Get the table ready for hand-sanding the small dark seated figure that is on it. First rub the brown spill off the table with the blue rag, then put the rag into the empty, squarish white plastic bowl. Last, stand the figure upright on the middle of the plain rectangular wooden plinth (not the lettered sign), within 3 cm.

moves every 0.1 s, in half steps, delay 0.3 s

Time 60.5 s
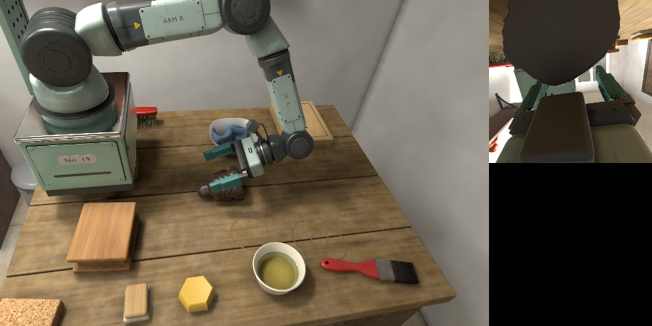C544 R488650391410539482522506403094e502562424

R509490504511502443500e448398490
R507488505509502444500
R508486507509502444500
R508486507511502443500
R506488506511502443500
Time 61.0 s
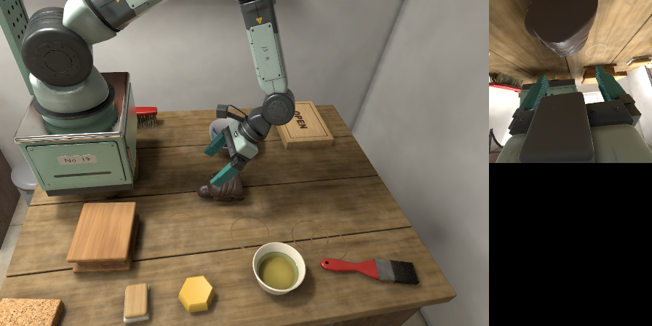C544 R490648392442581489522503403094e491532422

R506490506510502446500
R507490505510502446500
R506492503508500454500
R505494501504500467500
R504496500503500482500
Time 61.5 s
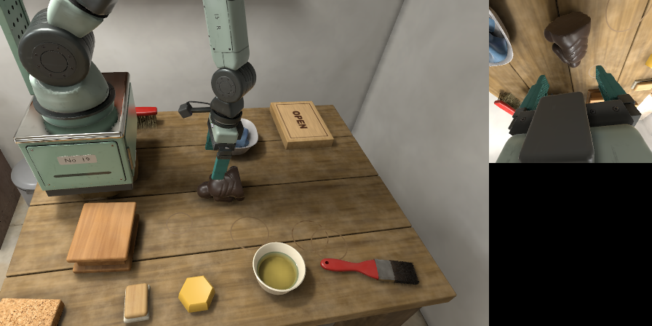C544 R491645394490599499521501402094e476511411

hold
hold
hold
R498512497
R496526493
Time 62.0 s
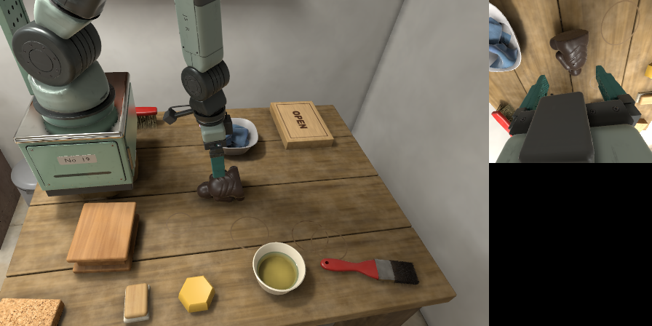C544 R492644395511599502522500402094e469505392

R496538489501500497500
R497544488503498494500
R497546490505494488500
R498546492505492485500
R501546495507494484500
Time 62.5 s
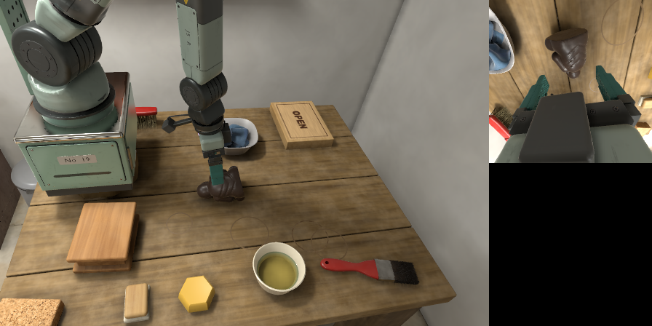C544 R491650393512599503522500402094e473510386

R505548497507494484500
R507544500507492484500e511572422
R506540503506492483500e506574425
R505534501506494483500
R505528501506494483500
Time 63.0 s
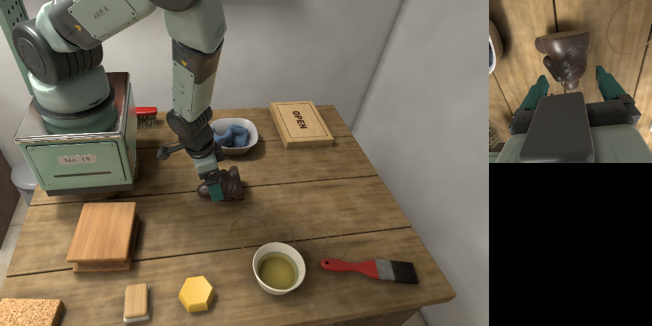C544 R492662391524597509528502404094e480526362

R505520501505494485500
R504514502504496491500
R501506502501498495500
hold
hold
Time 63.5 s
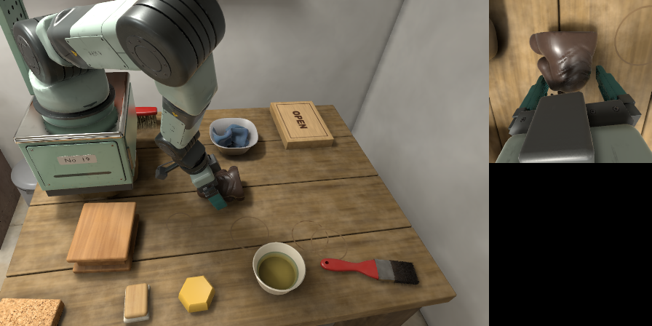C544 R493670392537591516534503406094e479543346

hold
R500500500500500500493
hold
R500500500500500500493
hold
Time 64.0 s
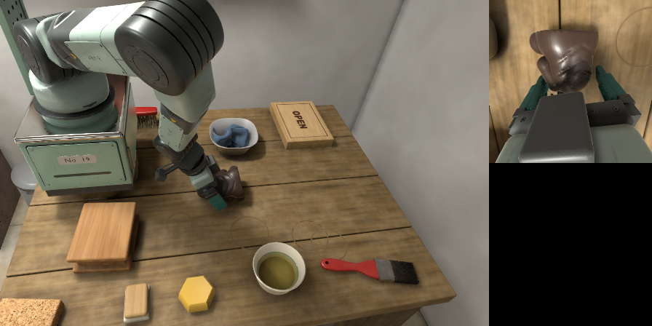C544 R493671392538591517535503406094e479545344

R500500500500500500493
hold
R500500500500500500493
R500500500500500500493
R500500500501500502493
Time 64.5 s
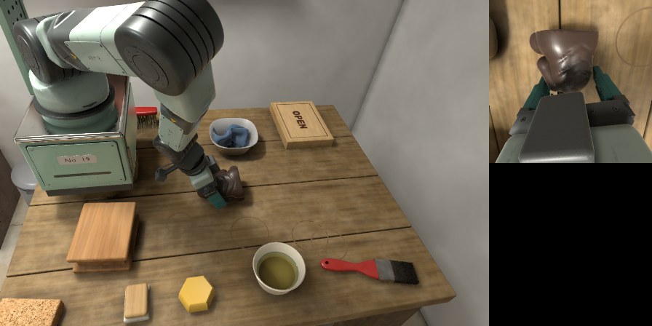C544 R493671392539591517535503406080e479546344

hold
R500500500500500500500
R500500500500500500493
hold
hold
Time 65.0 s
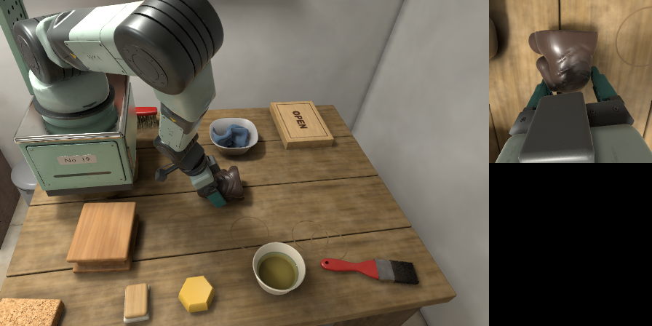C544 R493671392538591517535503406075e479545344

R500498500498500508500
R502492499497500518500
R504486500495500528500
R507480500494500534500
R508478502493500536500
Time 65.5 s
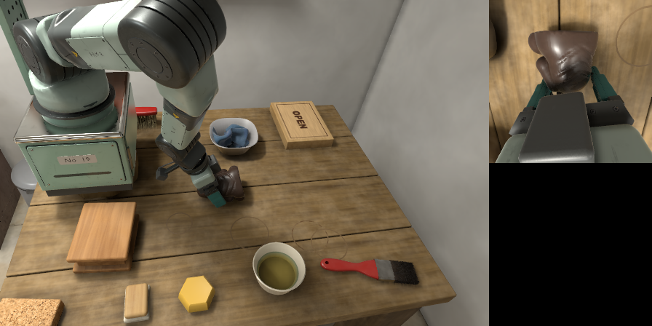C544 R493670392534593516535503406075e480544346

R511478503493500536500
R512478505495500535492
R515478505495500535500
R516480504493500536500
R518480503493500536500
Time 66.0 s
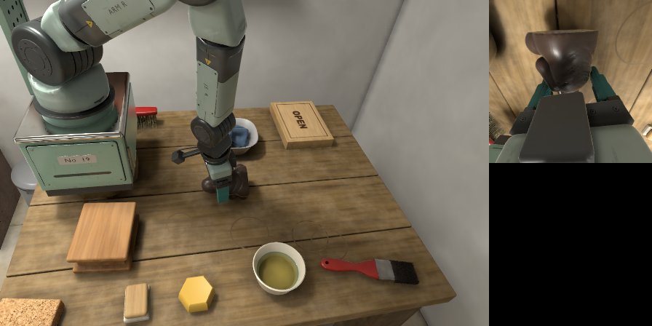C544 R495666392504599511533509406072e486528372

R517482502493500536493
R517482502493500536500e521534576
R518484503491498537500e524544562
R521488504491498537500e527550542
R520492502493500536493e528556525
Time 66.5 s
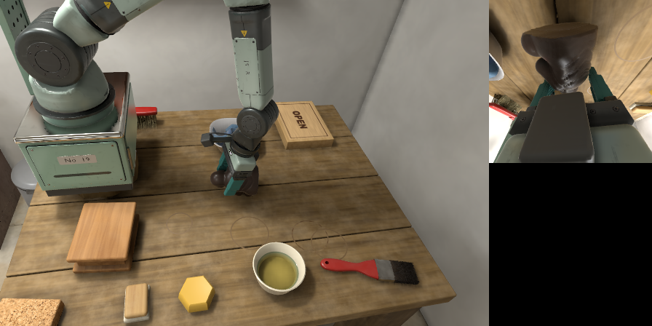C544 R499660393471595506528514405066e491527402

R521494504495500535500e529562518
R521498504496500533500
R521500504495500528500
R520504502496500525500
R517508502498500520500
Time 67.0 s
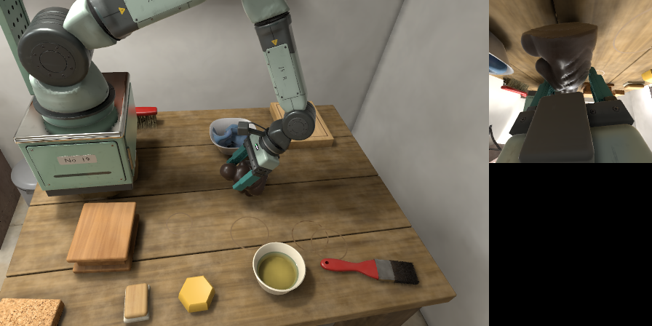C544 R505656394440580499524517404066e497540413

R510512501500500512500
hold
hold
hold
R504508502504500502500
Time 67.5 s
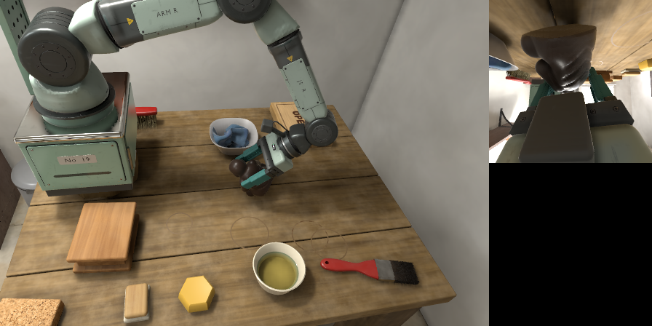C544 R509654394427568496520516403066e502552414

R511504503504500507500
R515502503503502510500
R518504503503502510500
R520504502502502511500
R523504503500502512500
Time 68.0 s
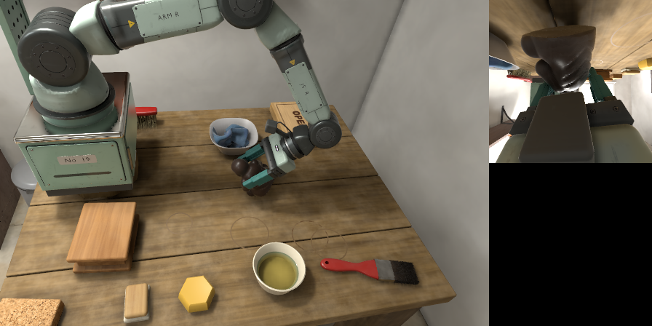C544 R511654395424565497519518403066e503554414

R523506503502502511500
R522508501502502511500
R522508501500502512500
R522510501501502513500
R520510502502504511500
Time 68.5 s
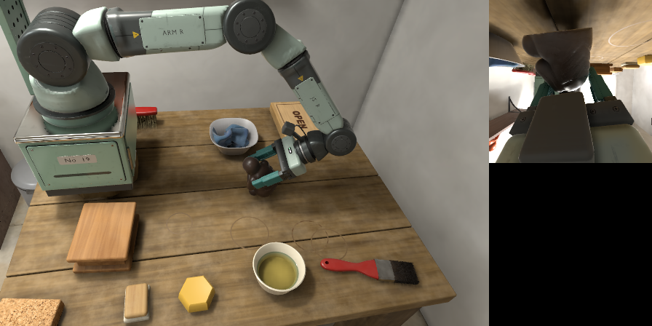C544 R516653395417556498515519403066e505565411

R515512503502504511500
R509512504502502511500e501552462
R509510499500502507492e500540444
R508506498e499520459
hold
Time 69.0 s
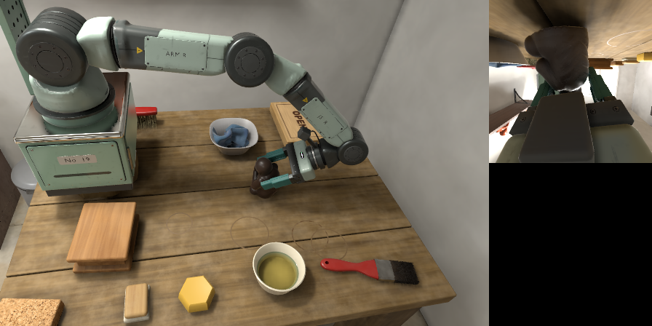C544 R522655396411546499511519402065e507581407

hold
hold
hold
hold
R500500500500500500500
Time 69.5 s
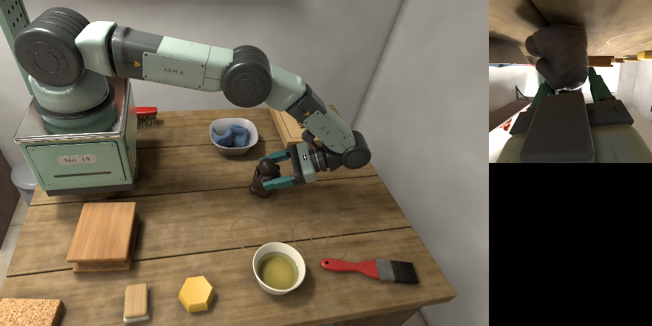C544 R523655396410543499510519402064e506586399

hold
hold
hold
R500500500500500500529
hold
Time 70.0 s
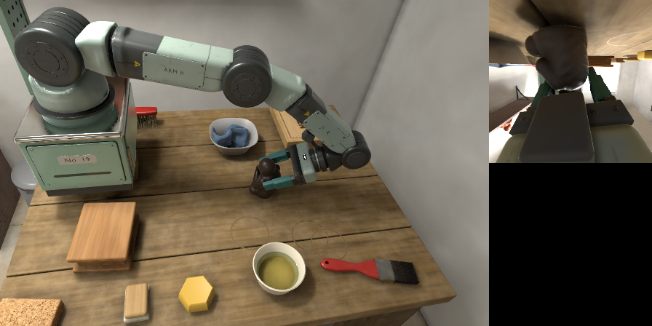C544 R523655396410543499510519402064e506586399

hold
hold
hold
hold
R500498500
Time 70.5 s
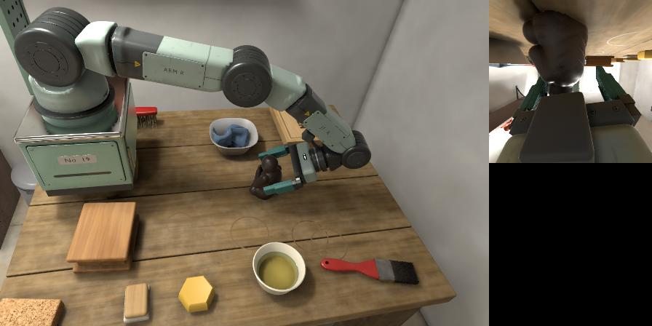C544 R523655396410543499510518402093e507586399

R499496498502500499500
R501490497
R502484499
R500478500
R500478500
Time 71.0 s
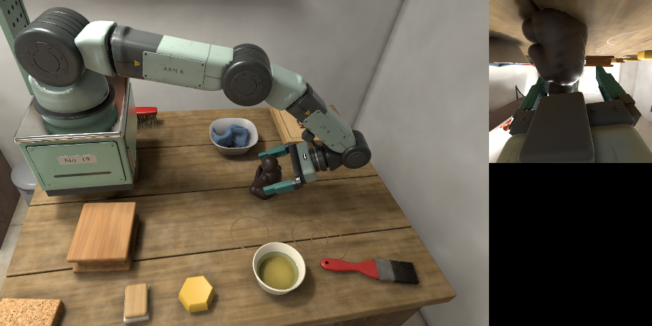C544 R523654396410544500510519402093e507586399

R500476500
R500476500
R500478500501498495500
R502482499505492485500
R504484500508486474500
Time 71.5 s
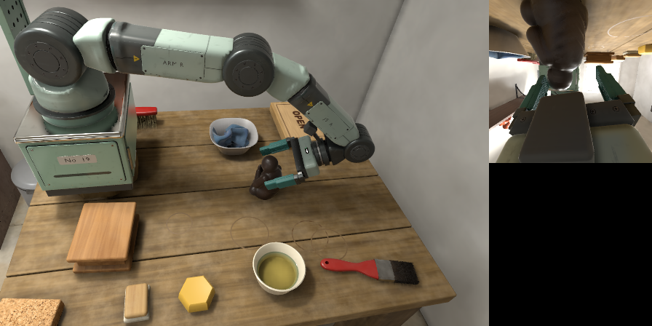C544 R523648396410544500510519402093e507580399

R508484498511482464500
R508486498514478455500
R510486497516476452500
R511486498516476452500
R510484501514476453500
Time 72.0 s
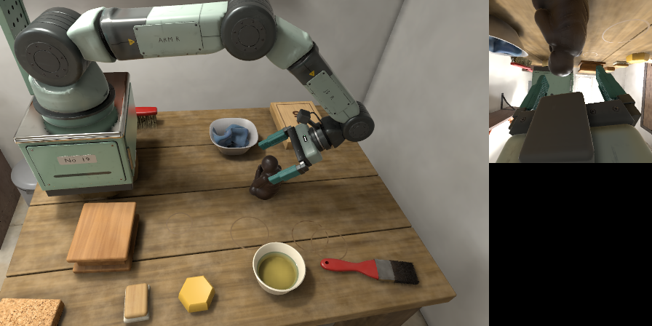C544 R524644395422563494525522406093e505561401

R509484504514476453500
R510484506516476452500
R509482508516476452500
R509482511516478452500
R507486512515478454500
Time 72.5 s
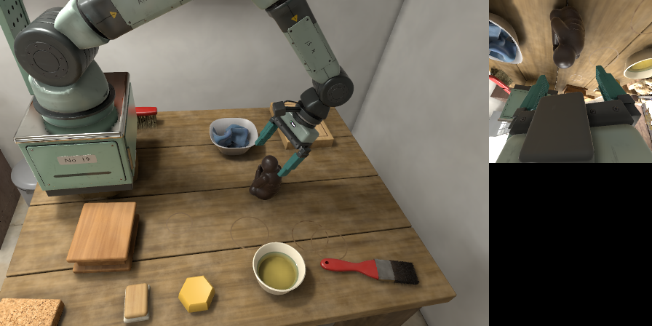C544 R526640395459591491555517418093e494532400

R506490510511482464500
R505494509508488474500
hold
hold
hold
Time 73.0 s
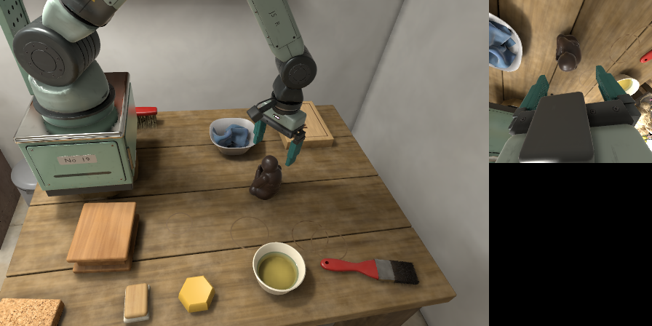C544 R528637398498600499573501432093e480514395

R499516503500500500500
R499534505500498500500
R499546505500496500500
R499550505498496501500
R499550505498496501500
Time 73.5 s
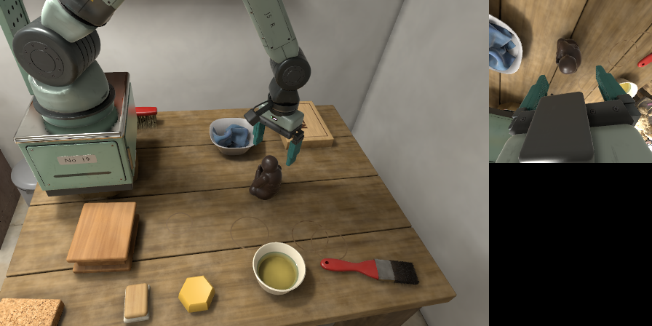C544 R528639399501600501574500433093e479513394

R500550504500496500500
R501550502500496500500
R500548500
R498544501500498500500
R500536500
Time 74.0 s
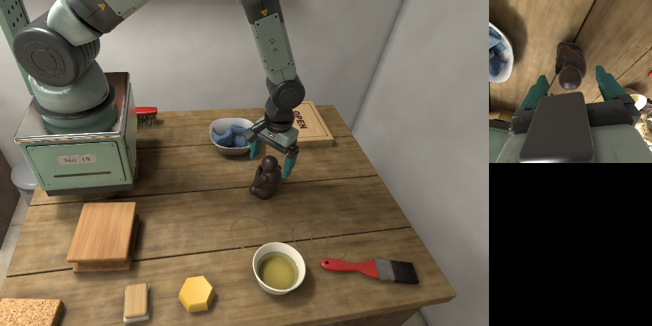C544 R528652400500600500577500436093e487522396

R500528500
R500518500
R500510500
hold
hold
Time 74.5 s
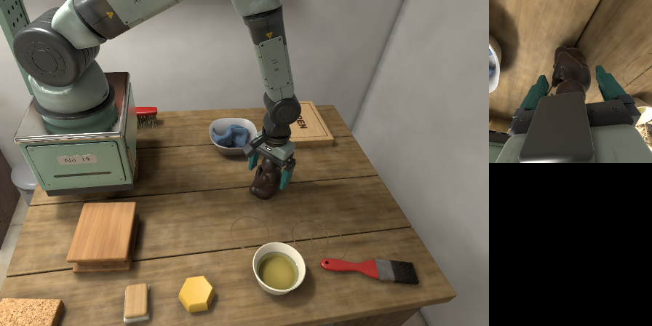C544 R528662400500600500577500437093e492529396

R500500500500500500460
R500500500500500500460
R500500500500500500460
R500500500500500500460
R500500500500500500490
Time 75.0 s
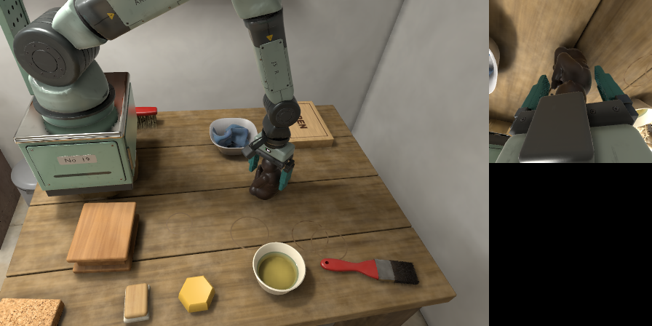C544 R528663400500600500577500437082e493530396

R500500500500500500490
R500500500500500500490
hold
hold
hold
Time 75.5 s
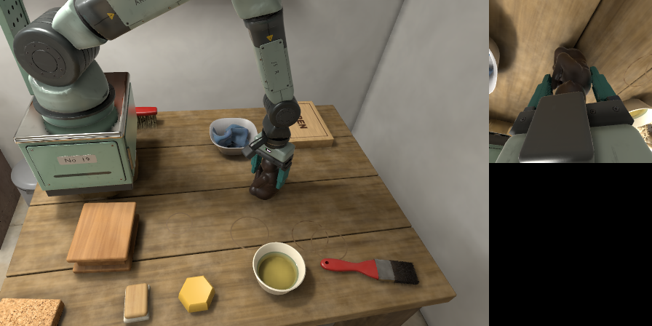C544 R528663400500600500577500437073e493530396

hold
R500494500
R500488500
R499480498
R496478498
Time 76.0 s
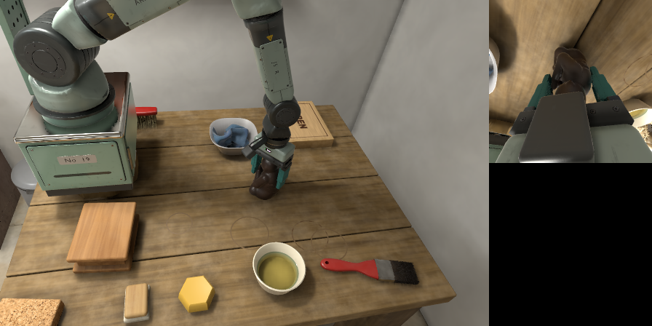C544 R528663400500600500577500437072e493530396

R494476497
R493478495
hold
R499496498
hold
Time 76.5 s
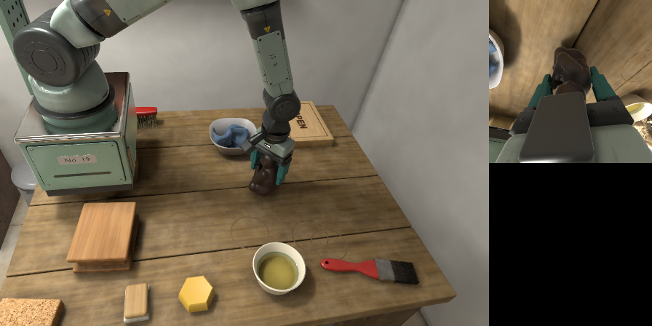C544 R527658400500600500577500437072e491527396

hold
R494494494
R486490487500502500500
R480486481500510500500
R474482476500520500500
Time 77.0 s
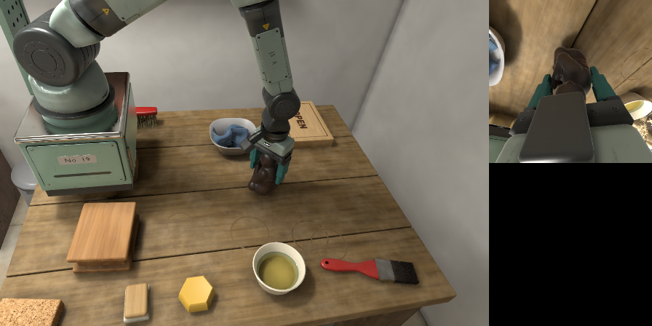C544 R526657399500600500577500437072e490526395

R469480470500530500500
R463476464500540500500
R456474460501542502500
R454472455501544502500
R454472455500542500500
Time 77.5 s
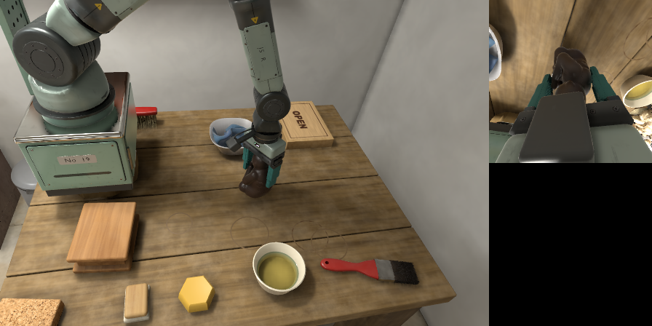C544 R520654393500600500565500424072e486521393

R452474456500542500500
R452476456498542501500
R451478454498544501500
R449480455500544500500
R449482455500542500500
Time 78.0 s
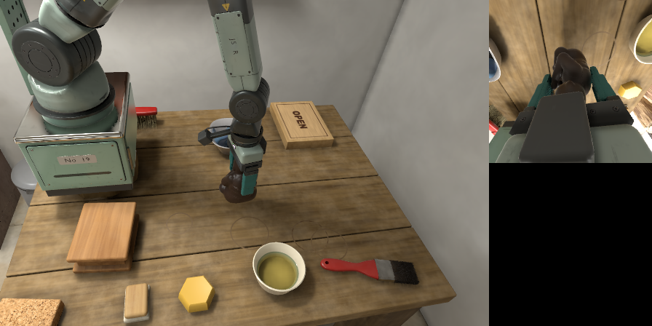C544 R507647381500600500530500405072e478513388

R447482456501542502500
R447484456501542502500
R446488455500542500500
R447488456500542500500
R446488457500542500500
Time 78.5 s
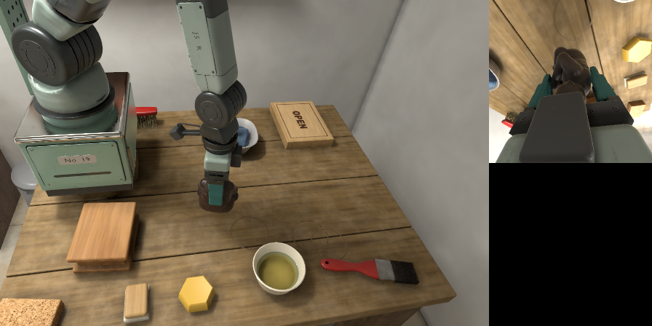C544 R493642369500600500490500401072e469507382

R445488460500542500500
R441490462500542500500
R440492463498542501500
R438494469498544501500
R437494471501544502500
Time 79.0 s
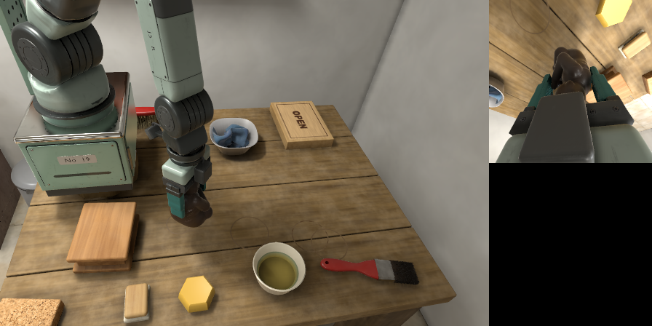C544 R478640358500600500452500412072e460503375

R434496473504542502500
R434498478505542504500
R433500483507542508500
R430500487510542510500
R430504494513534511500
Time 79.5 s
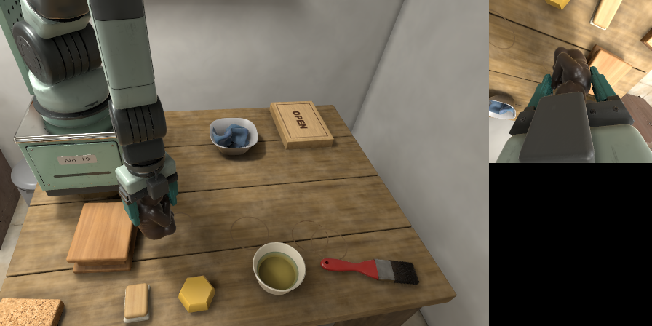C544 R461639350499600502422500438072e451501368

R436508500515524510500
R440510504513514506500
R448508507514506504500
R459508510513500502500
R467508507511500503500
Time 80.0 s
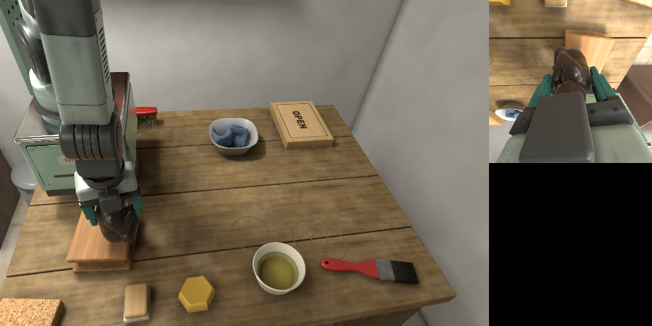C544 R443640348493599514406498465072e446503361

R474506508508500502500
R482502505505500501500
R491500505
hold
hold
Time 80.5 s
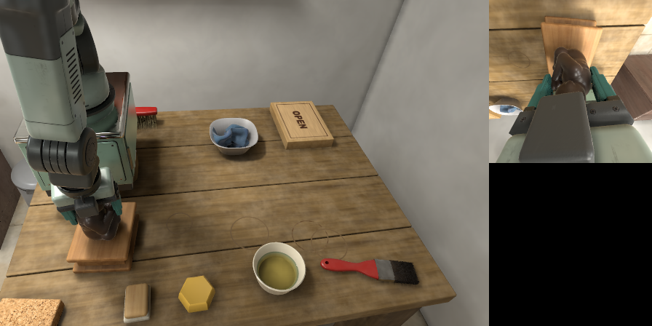C544 R433643350491597523406500466072e442506353

hold
R501500497502500499500
R501504495
R503506494
R503508494
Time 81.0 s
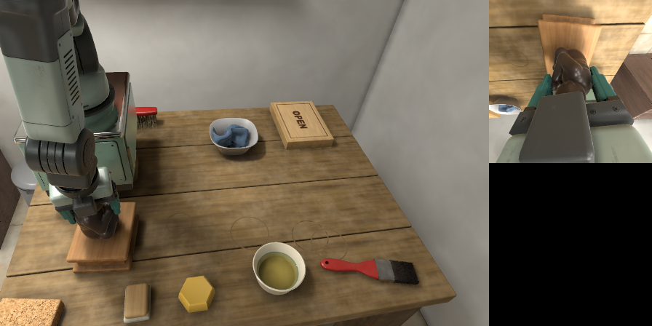C544 R433643351491597524406500466072e442506352

R502508492
R500506496
R500504500
R499504505
R499504505
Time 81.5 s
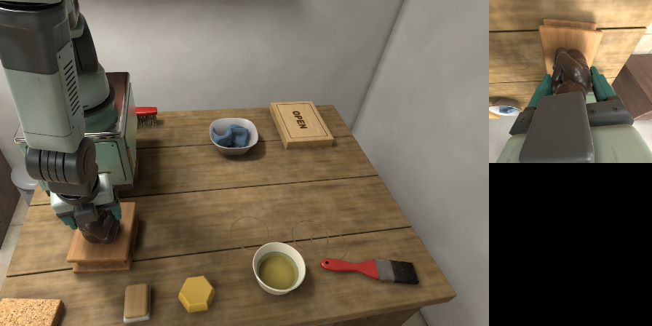C544 R433645349492597524406500466072e442508349

R499506505500500500500
R499506505
R499508505
R499508505
R499508505
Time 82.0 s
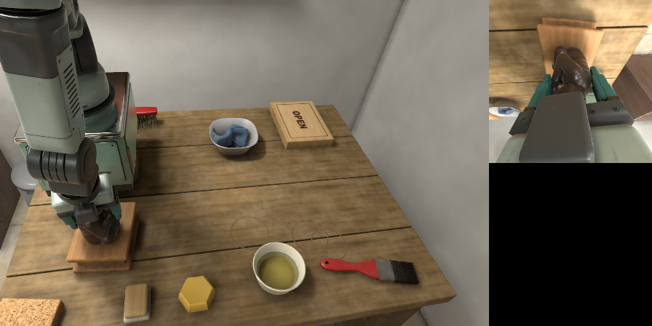C544 R433646350492597524406500466073e442509348

R499508503
R500506500
R500498500
hold
hold
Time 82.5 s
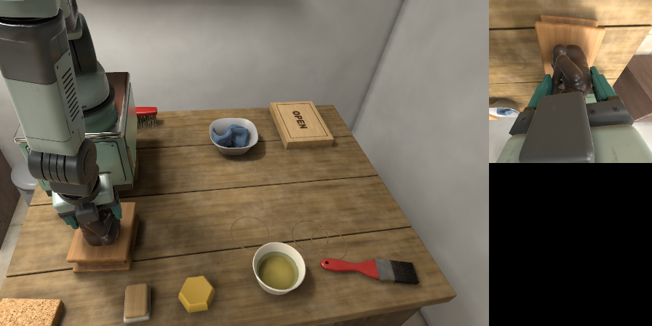C544 R433648351492597524406501466073e441510346

hold
hold
hold
hold
R500502500500500500521
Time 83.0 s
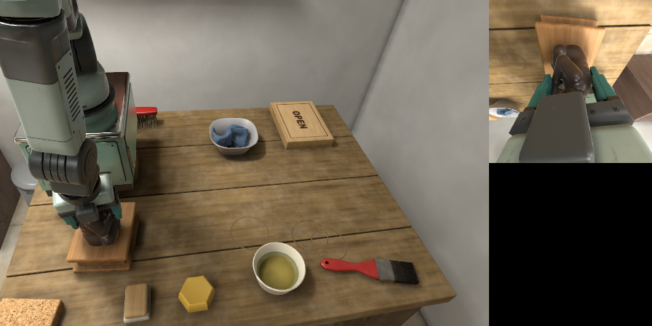C544 R433648351492597524406500466072e442510346

hold
hold
R500502500
R500498500
R502484496
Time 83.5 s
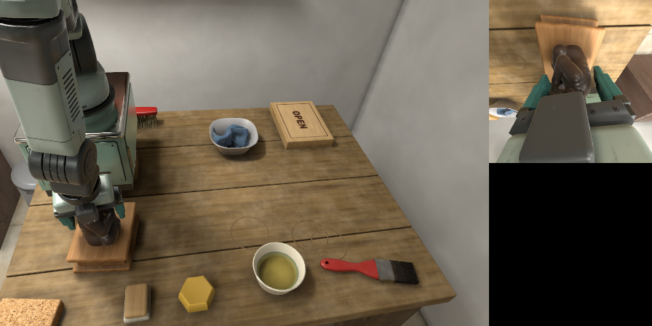C544 R433648351492597524406501466092e442510346

R502466492
R504446486
R506430483
R509418479
R512414477
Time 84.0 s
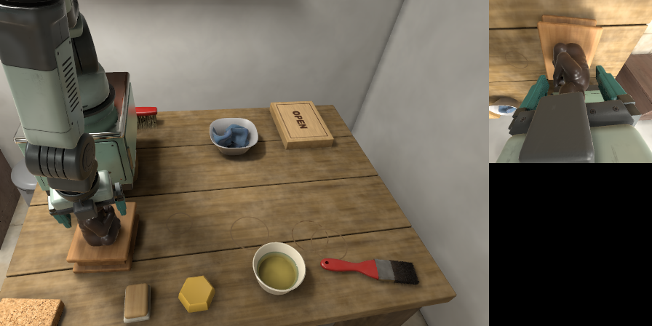C544 R433643350492597524406500466093e442507350

R526418481
R543430487
R553452492
R555470496
R546484499
